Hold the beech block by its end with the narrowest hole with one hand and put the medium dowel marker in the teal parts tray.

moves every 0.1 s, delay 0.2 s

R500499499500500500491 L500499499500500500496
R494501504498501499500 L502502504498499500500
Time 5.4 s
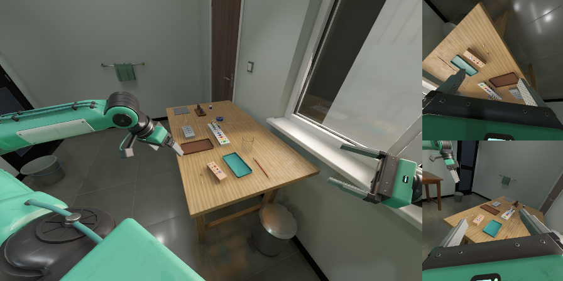C536 R589571320426507567558457569110e622635220 L461588350528590532411512543110e359548301

R485505512495502498485 L505506513495497500495
R475509521492504496500 L509511524492494500500
R467513528489505495491 L511514532490493501497
R463515531487506494500e498488531 L512516534488492501500
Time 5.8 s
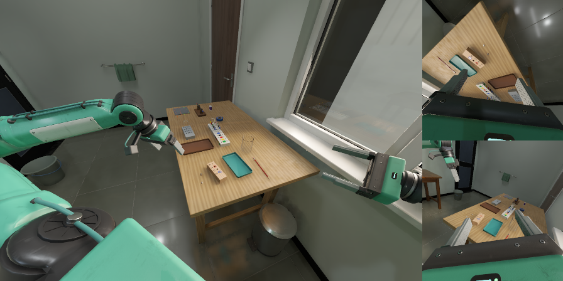C536 R585573324428511568559459570091e622635222 L463589354527592529409514540102e360551305

R462515531486507493491e495487536 L513516532487491501496
R462516529486507493500e493485538 L513516530488491501500
R463517528485507493491e490484540 L513515528488491500496
R464518527485507493500e487483542 L514514527488491500500
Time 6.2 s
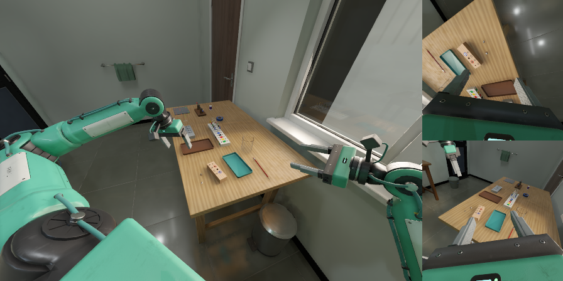C536 R569579337436531570562467571073e622630234 L468597368523596514405519525095e371567323

R465517527485508493491e484482542 L514513526488491501496
R467518525485508492500e482481540 L513513524488492501500
R469518522485507492490e479480539 L513513522488491501496
R471518520484507493500 L513513520488491501500
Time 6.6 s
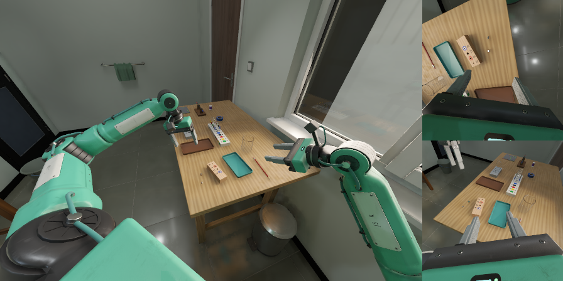C536 R554587349447552567566476571055e617623250 L474603380521598499403521509087e384579335

R472517519484507493491 L514512518488491500496
R474517517485507493500 L514511517488492500500
R476517514485507492491 L513512515488492501496e526506514
R477517513485507493500 L513511514488491501500e523498514
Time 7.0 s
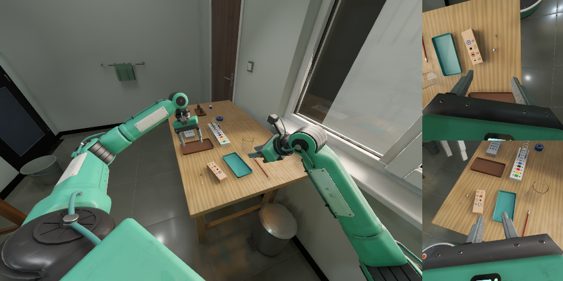C536 R542595359460572557571485569036e608614266 L479609388522596484403521493079e396586343

R479516512486507493493 L513510513488491500497e521495513
R480516510485507493500 L513509511488491500500e523499512
R481516508485507493500 L513509510488491501500e524503510
R482516506485507493500e476474521 L513509508488492501500e524502510
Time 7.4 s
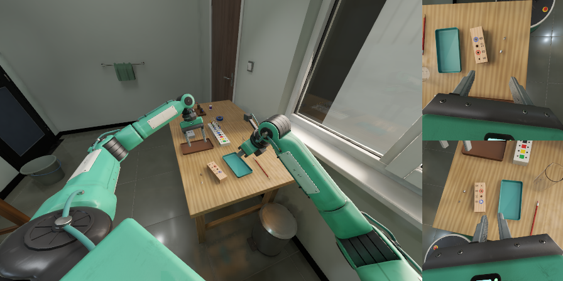C536 R532603365473586543577492564020e597606277 L485614395524592468404517477072e406586348

R485515505485507493500e480468520 L513509506487492500500e522499509
R487514504485507493500e479467518 L513508505488491500500e521499508
R487515501485507493500e475470517 L513508504488491501500e522502507
R488513500486507493500e473472515 L512507503488492501500
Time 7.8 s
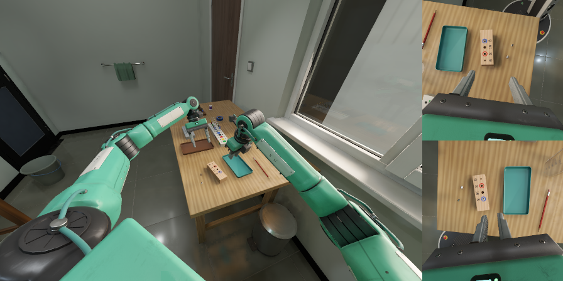C536 R524612368488597521583498555020e584592288 L491619399529584453409509461072e417586352

R491511499487506493500e474474512 L511506501489493500500
R492510500490505495500e477479508 L510506500492494500500
R492509501494503497500e480485506 L509506500495496500500
R495505501497502499500 L506504500497497500500
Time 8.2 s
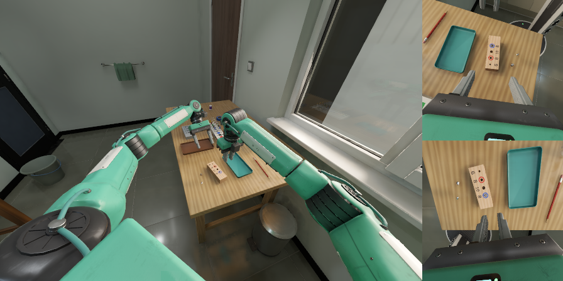C536 R520617369498600504587500549020e577583292 L495622400533576445413502451072e423587354

R498502499 L503502499
R500499498500500500500
hold
hold
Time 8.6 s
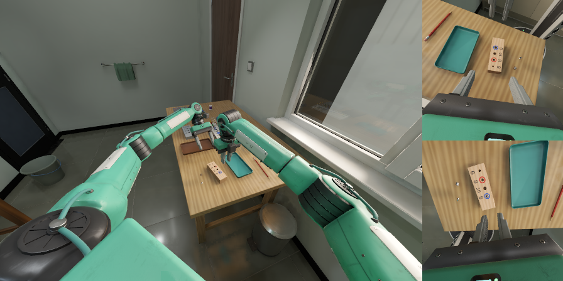C536 R518619369500600500589500546020e572580294 L497624401535574443415500448072e426589354

hold
L500498498
R500498497 L500497497
hold
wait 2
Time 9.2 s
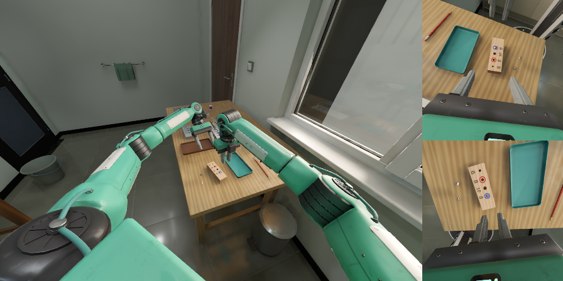C536 R518619369500600500589500546020e572580294 L497624400535574443415500448072e425589354

R500504499 L502506495
R499509498e498499501 L504515490500500500497
R497514498e499496501 L505523485
R497517498e499496501 L506528482500500500497
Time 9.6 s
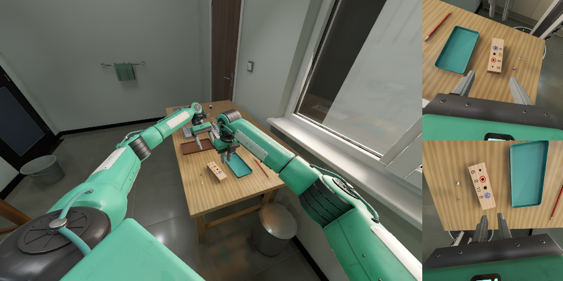C536 R518620369500600500589500546020e572580294 L497625400535574443415500448072e425590354

R498519497 L507530481
R498519497 L507530481500500501496
R498519498 L507527483
R498518498 L507523485
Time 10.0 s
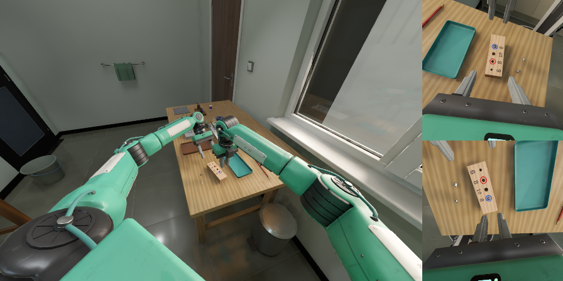C536 R517627369500600500589500546020e573580294 L500636393535574443415500448066e422595351

R499516498 L505517489
R499511498 L504511492
R500505499 L502505495
L501501497
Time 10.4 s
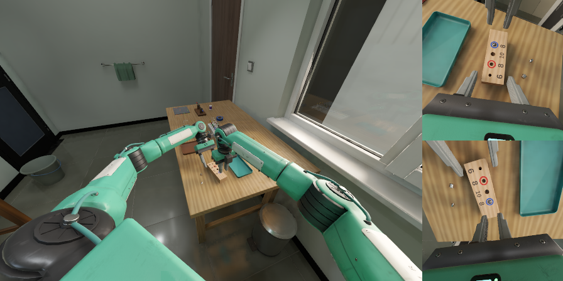C536 R516635369500600500589500546020e572584293 L502647388534574443415499448062e421600349

hold
L500499499501500500460
L500498499501500500460
L500498499500500500460
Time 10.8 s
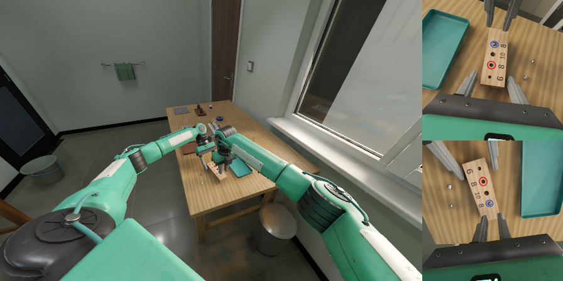C536 R516636369500600500589500546020e571584293 L503648387534574443415499448062e421601349

L500498499500500500490
L501498498500500500490
L501498498500500500490
hold
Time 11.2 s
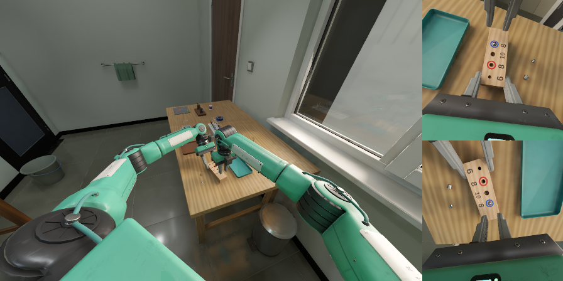C536 R516636369500600500589500546020e571584293 L503648387534575443415500448045e421601349

hold
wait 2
R500501498 L501498497500499499500
R500503497 L503499494
R499505497 L505499490
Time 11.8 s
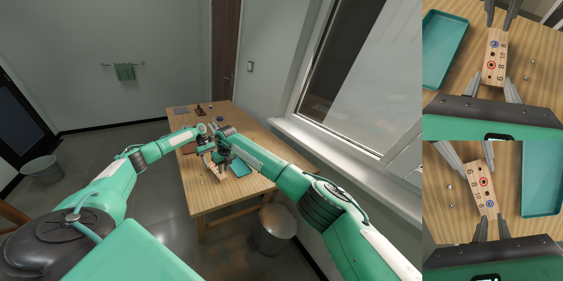C536 R516636369500600500589500546020e571584293 L503648386534575443415500448045e421601349

R500506498 L507498488499500499500
R501505499 L506498489
R501503499 L505499492
L503499495500500500500
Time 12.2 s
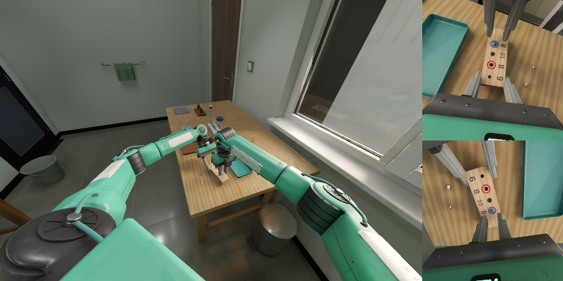C536 R516639368500600500589500546020e571586293 L505648383536574443415500447045e420602348

hold
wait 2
R500500499
R500502499501500499500
R501504499
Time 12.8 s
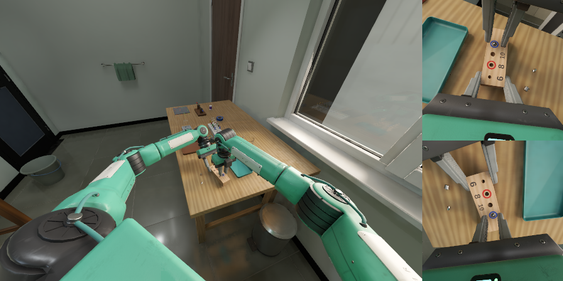C536 R516640369500600500589500546020e571586293 L506648382536574443415500447045e420603348

R501504499
R501503499
R500502498
R500502498
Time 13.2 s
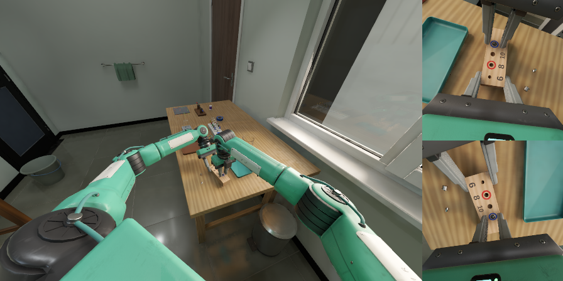C536 R516642369501600501589499546020e571587293 L506648382536574443415500447045e420603348

hold
R500499498
R500498499
hold
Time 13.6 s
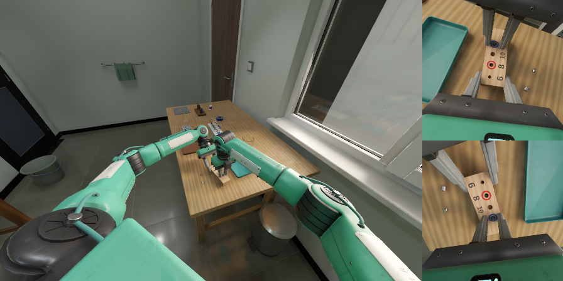C536 R516642369501600501589499546020e571587293 L506648382535574443415500447045e420603348

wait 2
R501499498
hold
R501500499
R500501499
hold
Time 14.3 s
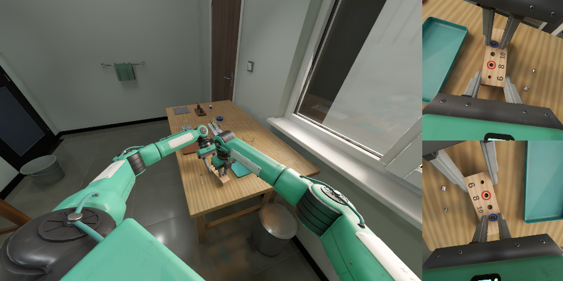C536 R516642369501600501589499546020e571587293 L506648382536574443415500447045e420603348

R500501499
hold
hold
R501501499500500501500
R501501500500500501488
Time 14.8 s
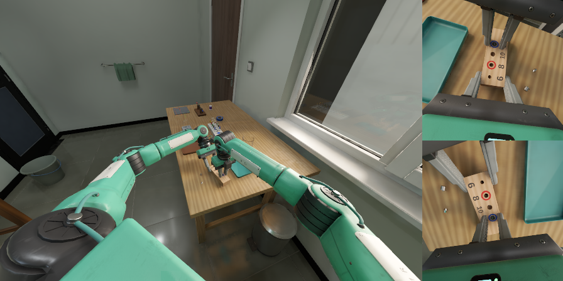C536 R516643369501600500589499546020e570587293 L506648382535574443415500447045e419603348

hold
R501500499
hold
hold
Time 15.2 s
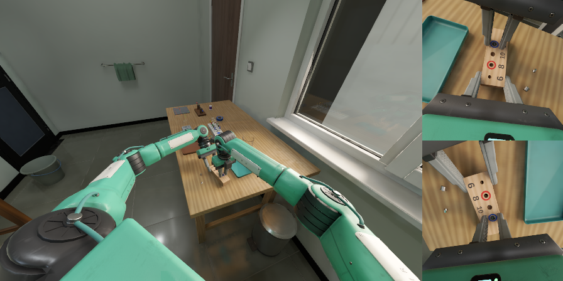C536 R516643369500600500589500546020e571587293 L506648382535574443415500447045e420603348

hold
hold
hold
R501500499500500500497
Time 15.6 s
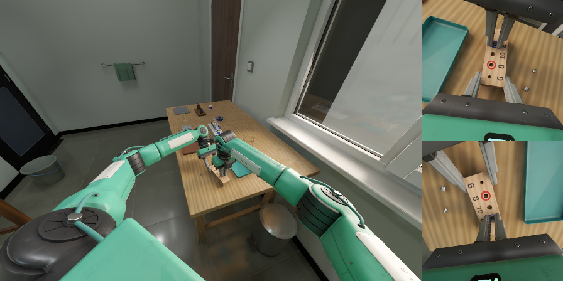C536 R516643369500600500589500546009e571587293 L506648382536574443415500447045e420603348

R500500498500500500506
R499500498
hold
hold
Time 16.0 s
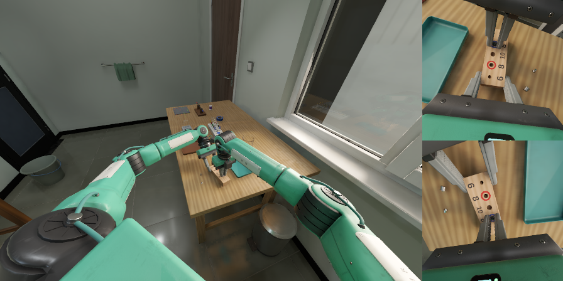C536 R516643369500600500589500546009e571587293 L506648382535574443415500447045e420603348

R500499498
R500497498
R500496498
R500494499
R500493499
